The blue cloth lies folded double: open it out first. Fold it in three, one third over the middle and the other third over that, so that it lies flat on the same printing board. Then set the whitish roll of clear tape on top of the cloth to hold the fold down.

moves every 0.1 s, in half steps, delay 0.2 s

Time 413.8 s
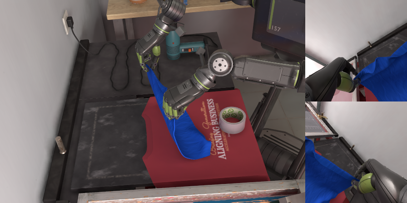C541 R479683500496600497407495463000t516539623i516556624m507545563r490543556l478542551e497643588 L499683438483598496596518523000t516460623i516443624m506455563r490457556l478458551e607645427

R463536490497500507500 L465536486496500509500
R463538490498500508500 L466536487496500509500
R464536488498500508500 L466536489498500510500
R464536488497500507500 L466538489498500510500
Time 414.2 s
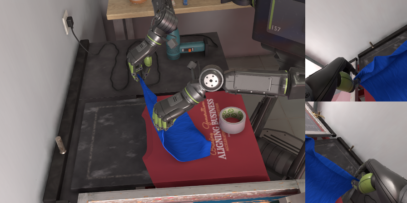C541 R469692497491599495408489463000t516539623i516556624m507545563r490543556l478542551e497648587 L489692435476597494594525522000t516460623i516443624m506455563r490457556l478458551e601652433

R466536489497500507500 L466536487498500510500
R466534489497500507500 L466536489498498510500
R469530490497500505500 L471530491498498508500
R477524492498500504500 L479524493497500505500
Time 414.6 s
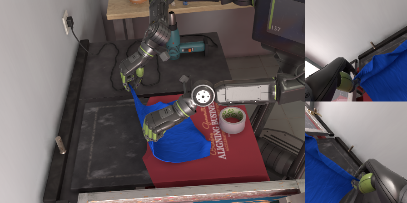C541 R462700494487599493408485463000t516539623i516556624m507545563r490543556l478542551e497650585 L481700432470595493593531522000t516460623i516443624m506455563r490457556l478458551e596656438

R489510495498500504500 L490512493
hold
L504496500499500502500
hold
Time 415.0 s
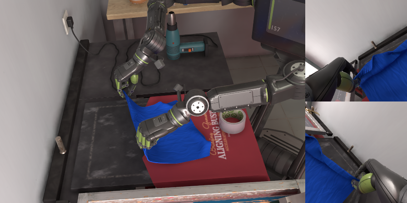C541 R457705493484598492409482464000t516539623i516556624m507545563r490543556l478542551e496653583 L476705430467594492592534522000t516460623i516443624m506455563r490457556l478458551e591660446

L505496503
R502498501
hold
hold
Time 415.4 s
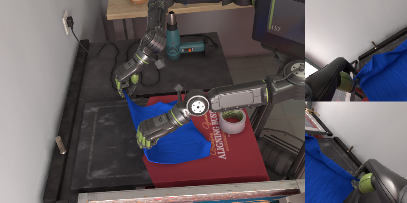C541 R457705493484598492409482464000t516539623i516556624m507545563r490543556l478542551e496653583 L477705431467594491591534522000t516460623i516443624m506455563r490457556l478458551e591660445

R502496501
hold
hold
hold
hold
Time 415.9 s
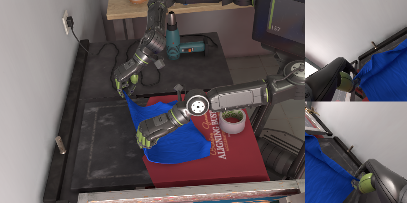C541 R457705493484598492409482464000t516539623i516556624m507545563r490543556l478542551e496653583 L477705431467594491591534522000t516460623i516443624m506455563r490457556l478458551e591660445

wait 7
R496514498499500502500 L502508501500500504500
R493530497 L500520500499500506500
R500534500499500502500e499506493 L507524503
R512530503500500500500 L516522508501498498500
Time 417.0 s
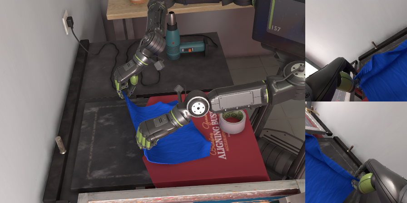C541 R455708492483598492409481464000t516539623i516556625m507545563r490543556l478542551e496654582 L476707430465593491590536522000t516460623i516443624m506455563r490457556l478458551e591662446

R525520507502500496500 L531516510504496491500
R535514510503500493500 L540510514505496485500
R536512512504500491500 L542508513504498482500
R534512511505498489500 L540512514504498482500
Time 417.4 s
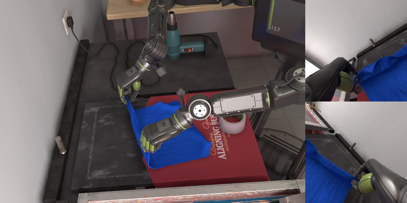C541 R460714494486599493408484464000t516539623i516556624m507545563r490543556l478542551e496655583 L481712432471595493592530525000t516460623i516443624m506455563r490457556l478458551e594663442

R533514511505498489500 L538516513507498481500
R531516510506498487500 L538518513507498481500
R529518509506498487500 L536520512507498481500
R527518508505498489500 L534524513506498483500
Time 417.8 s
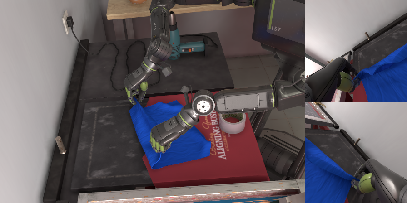C541 R467718496495600496408494462000t516539623i516556624m507545563r490543556l478542551e497655584 L490715435485599496595516527000t516460623i516443624m506455563r490457556l478458551e597662439

R521520507505498489500 L528528511506498483500
R515524505502498490500 L522532506505498485500
R508524502501498494500 L512532503502500490500
R502520501 L504526502501500494500
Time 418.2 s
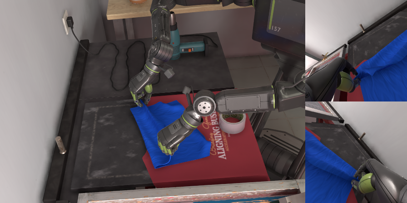C541 R471722497502600499408502461000t516539623i516556624m507545563r490543556l478542551e497656584 L495721437496600500596504529000t516460623i516444624m506455563r490457556l478458551e597663439

R500510500 L502514501
hold
hold
hold
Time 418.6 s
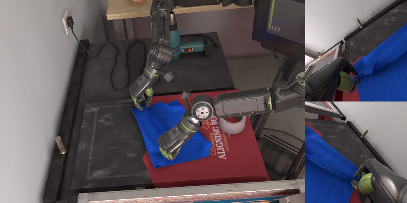C541 R471726498504600500408504460000t516539623i516556624m507545563r490543556l478542551e497657583 L496726438500600500596500529000t516461623i516444624m506455563r490457556l478458551e595665441

hold
hold
R506498501t500508497i501492497m500500501r500500501 L505498503t500493498i501508498m500500501
R510498502t500499499i500500499m500498503r501498503l501498502 L510498502t500502500i500499500m500502503r500502503l500500502
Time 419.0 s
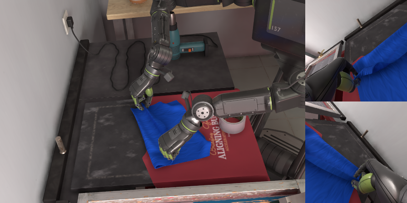C541 R471726498504600499408504460000t516539623i516556624m507545563r490543556l478542551e497657583 L496726437500600500596500529000t516461623i516444624m506455563r490457556l478458551e595665441

R514498504t499488501i499510501m499499507r500498505l500499505 L514498502t500512501i499489501m500500506r500502507l501503505
R515498505t499485501i499514501m499500510r500498508l500498505 L516498503t500515501i499486501m500501507r500502508l501503508
R515494505t500486501i499513501 L517494506t500514501i499487501r500501506l501502506
R514488504t500493501r500500504l500500502 L515488507t499507501i499494501m500500502r500501503
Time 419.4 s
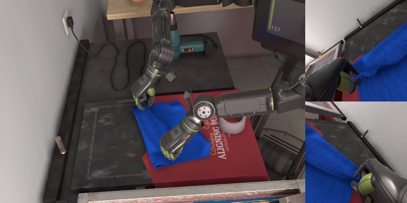C541 R474726498504600499408504460008t515530624i516564625m506543569r490540561l478540555e497657584 L498727438500600500596500529009t516470624i516435625m507456568r490459562l479461556e597665439

R514478504i499502500m500500502r500500502l501500502 L514476504m500500502r500500502l500500501
R514468504 L514466504m500500502r500500501
R513456501r500500501l501500502 L512456503m500500503
R511452501i500499500 L510454502
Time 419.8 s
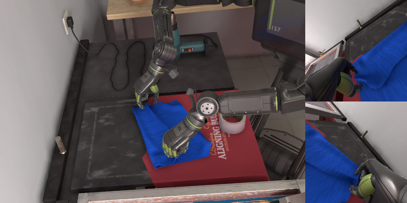C541 R476722499504600499408503460019t515523625i515571625m506544574r490540566l479539558e497656586 L501722439500600500596500529019t515477625i515429626m507457572r490460566l479461559e600663436

R506470501e498484499 L507470503m500500502
hold
hold
R502498501
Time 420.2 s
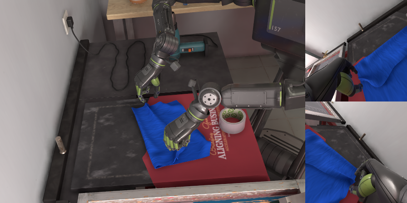C541 R477716499504600499408503460019t515523625i515570625m506544574r490540566l479540559e497654586 L502716440500600500596500529019t515477625i515429626m507457574r490460566l478461559e601660434

hold
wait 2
R503496499
hold
hold
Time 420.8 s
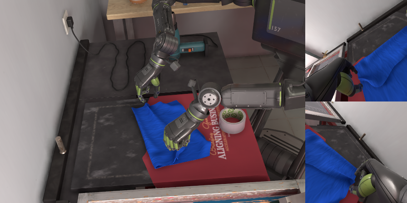C541 R477716499504600499408504460019t515523625i515570625m506544574r490540566l479540559e497653586 L502716440500600500596500529019t515477625i515429626m507457574r490460566l478461559e601660434

hold
R530496507501500503500t500498500i500502500 L527496504499506502500t500502500i500499500
R557498515500498504500 L553498509499512502500
R575500519500496504500 L570498510501516503500
R581502520500498504500 L577500514501518503500i500500499
R575506519500498504500 L573508514499518502500
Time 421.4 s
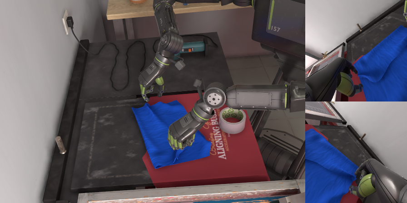C541 R483716501502600499409502459021t515522625i515572625m506544574r490540566l479540559e498654588 L507716440499600500597501525021t515478625i515428626m507457574r490460566l478461559e606660429

R565512517500498504500 L562514513500516500500
R551514513500498504500 L550514512502514501500
R540514509 L540512509502512501500
R523508506 L524508505
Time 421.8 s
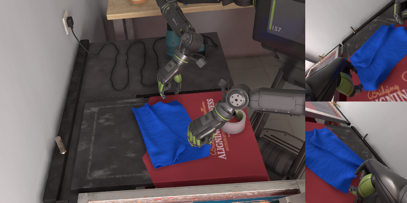C541 R500718505498600499409498458022t515521625i515572625m506544574r490540566l479540559e498657588 L523718443497600500599503510021t515479625i515428625m507457574r490460566l478461559e622661420

R510500502500498500500
hold
hold
hold
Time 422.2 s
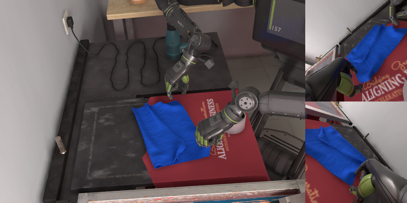C541 R504720506497600499410497457022t515521625i515572625m506544574r490540566l479540559e498658588 L527720444497600500600503506021t515479625i515428625m507457574r490460566l478461559e625662419

hold
R503506499 L501506503
R503524499 L500524504
R503534499 L499534506498500499500
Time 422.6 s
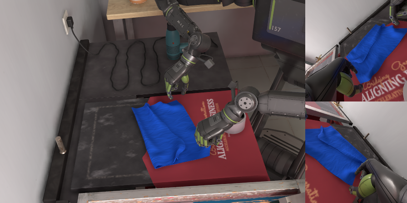C541 R504720506497600499410497457022t515521625i515572625m506544574r490540566l479540559e498658588 L527720444497600500600503506021t515479625i515428625m507457574r490460566l478461559e625662419

R503534499 L500532504
R502524501 L500524504
R503512499 L501512503
R503504499 L502504501
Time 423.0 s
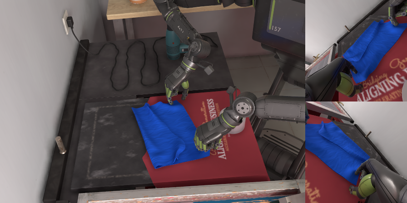C541 R504728506498600499410498457022t515521625i515572625m506544574r490540566l479540559e498661587 L527727445498600500600502506021t515479625i515428625m507457574r490460566l478461559e623665421

R504504502 L503504499
hold
hold
hold
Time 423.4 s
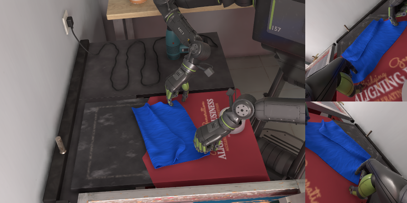C541 R504729506497600499410497457022t515521625i515573625m506544574r490540566l479540559e499662586 L526729445498600500600503506021t515479625i515428625m507457574r490460566l478461559e623667421

R502502501 L503502499i500499501
R502502501499500502500i500499500
L504502500
L504504500
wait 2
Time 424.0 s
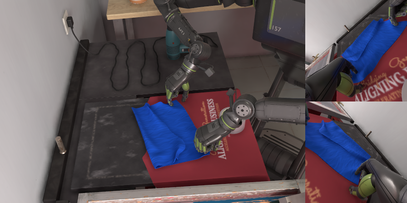C541 R504729506496600498410496457022t515521625i515572625m506544574r490540566l479540559e499662586 L527729445497600499600503506021t515479625i515428626m507457574r490460566l478461559e623667421

R502502501t500501500 L503504499500500500500
L503504499501500503500
Li499498500
R503504499 L504504500500500500500
Ri500499501
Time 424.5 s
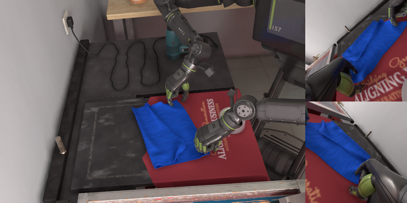C541 R504729506496600498410496457022t515521625i515572625m506544574r490540566l479540559e499662586 L526729445495600500600505506021t515479625i515429626m507457574r490460566l478461559e624667421

hold
Rt501501499 Lt501500500i500498500
L503504499
R504504502i500501500
L503504499500500500500t502500499i500498500
R504504502500500500500t500500501 L502504501499500502500
hold
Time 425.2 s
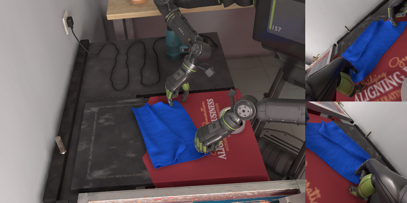C541 R504729505496600498410495457021t515522624i515572626m506544574r490540566l479540559e499662586 L527729445495600500600505506021t515479624i515428625m507457574r490460566l478461559e624667421

hold
Rt500499500 L503502499
R502502501i501501500 Li499497501
Lt501500501
hold
Rt499498500
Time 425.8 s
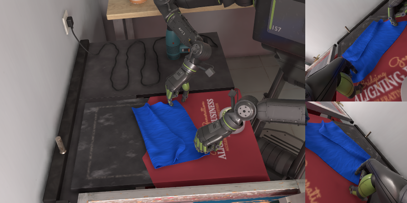C541 R503729506496600498410495457021t516522624i515572625m506544574r490540566l479540559e499662586 L527729445494600499600506506021t515479624i515428625m507457574r490460566l478461559e624668421

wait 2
L502504501501500503500
R504504500i500501499 Lt502500500
L504504500500498500500
hold
R502502501502500501500t499498501i499501501
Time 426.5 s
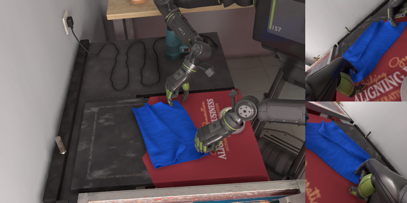C541 R503729506495600498410495457021t515521624i515572625m506544574r490540566l479540559e499662586 L526729445493600499600507506022t515479624i515427626m507457574r490460566l478461559e625668421

Li500499500
hold
hold
R502504501501500498500 Li500500499
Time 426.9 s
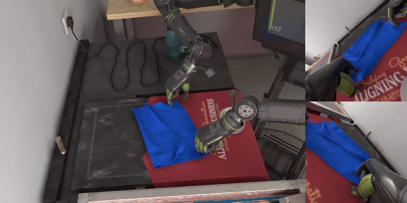C541 R504729505495600498410495457021t515522625i515572625m506544574r490540566l479540559e499662586 L527729445494600499600507506022t515478624i515426626m507457574r490460566l478461559e625668421

Ri500501500
R501502503501500498500
L502502501
Rt500498500 Lt502501501i500501501
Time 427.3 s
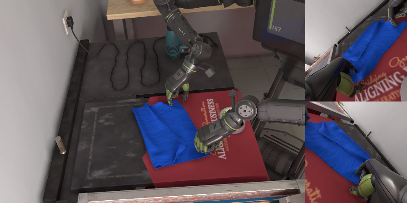C541 R504729505496600499410496457021t515522625i515572625m506543574r490540566l479540559e499662586 L527729445494600499600506506022t515478624i515426625m507457574r490460566l478461559e625668421

Rt500498500
Li500501501
Li500501500
Rt500501500 Lt501498500i500503500
Rt501506499i501496500m500500499r500500499 Lt501493499i501507499m500500499r500500499
Rt500501500i500499500m500500501r500499500 Lt500497499i500502499m499500500r499500500
Rt501506499i501495499m500500499r500500499 Lt501492498i501507498m500500499r500500499
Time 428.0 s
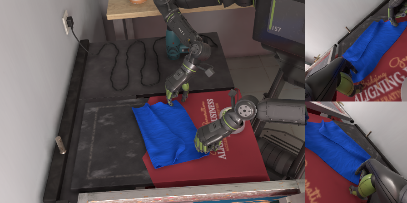C541 R504729505496600498410496457020t515522624i515572625m506543574r490540566l479540559e499662586 L527729445494600499600506506021t515478625i515429626m507457574r490460566l478461559e625668421

Rt500499500i500499500m500500501r500500501 L503504499t501497500i500502500m500500501r500500501
Rt500505499i500494499m500500499r500501499 Lt501492499i501507499m500500499r500500499l501500499
R504504502t500510498i501490498m500500497r500500497l500500497 Lt501488498i501511498m500500497r500500497l501500497
Rt501513497i502486497 Lt501487497i501513497
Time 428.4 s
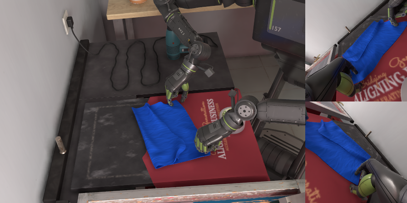C541 R503729505496600498410496457017t515525624i515571625m506543574r490540566l479540559e499662586 L526729445494600499600506506016t515475624i516432625m506457574r490460566l479461559e625668421

Rt500497501i500502501m500500502r500500501l500499501 L502504501i501509498m500500497r500500497
Rt500499501i500499501m500500502r500500502l500500502 Lt500496499i500503500m500500497r500500497l501499498
Rt500502500i500496500m500500498r500501498l500500499 Lt500499500i500499501m500500497l501499498
Rt500504499i500497499m500500497r500500497l501501497 Lt500501501i499498501m500500497r500500497l500500498
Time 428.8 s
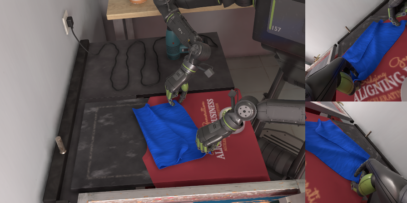C541 R503729506496600498410496457008t516530623i516565624m506543573r490540565l478539559e499662586 L526730445494600499600507506003t515467623i516440623m506457570r490460562l479461556e625668421

Rt500502500i500498500m500500497r500500497 L503504499m500499498r500499498l500499499
Rt500499501m500500497r500500497l501501498 Lt500502501i499497501m500499500r500499500
R505504503t500502500i500497500r500501498 L504504500l500499501
Rt500507498i501492498m500500497r500501498l500501498 Lt500503501m500500502r500500502l500500502
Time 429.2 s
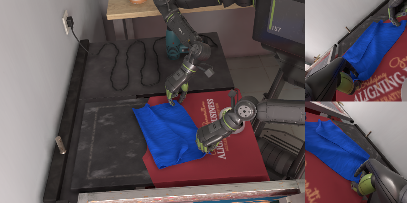C541 R503729505496600498410496457005t516533623i516564624m506543569r490540561l479540555e499662586 L526730445493600499600507506003t515467623i516441624m507456567r490459559l479460554e625668421

R504504502t500511497i501489497m500500497r500501498l500500498 Lt500502501i499495502m500501507r500501506l500502505
Rt501509497i502488497r500501497l500500498 Lt500497499i500500501m500500506r500501505
Rm500501498l500500498 Lt501491498i501506499m500500501r499500500l501500500
Rt500504499i501493498m500501498r499501498l500501498 Lt501488497i501509497m500500497r500500497
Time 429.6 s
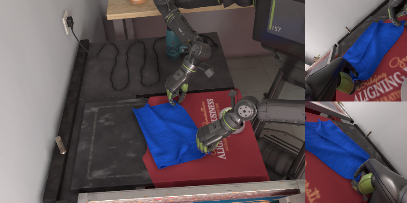C541 R503730505496600498410496457000t516541621i516558623m506543565r490541559l479541553e499662586 L526729445493600499600507506002t515466623i516441624m507457573r490460565l479461558e625668421

Rt500505499r499501498 Lt501489497i501509497
R506504501m500501498 Li502509497m500500497r500500497l500500498
R505504503t500506498i501492498r500501499 Lm500500497l500500498
Lm500500497r500500497l500500498
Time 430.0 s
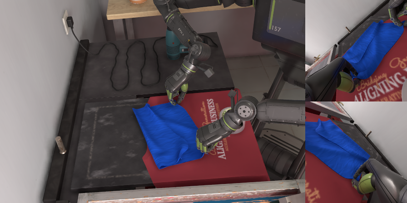C541 R503730505496600498410496457000t516541622i516558623m506544563r490543556l478542551e499662586 L526729445493600499600507506000t516460622i516442624m507457570r490460562l479460556e625668421

Li501509497m500500497r500499497l500499498
Ri501491497 Lt500492498m500500497l500499498
Rt500507498 Lm500500497r500499498l500499498
R505504503 Li501510497m500499498r500499498l500499498
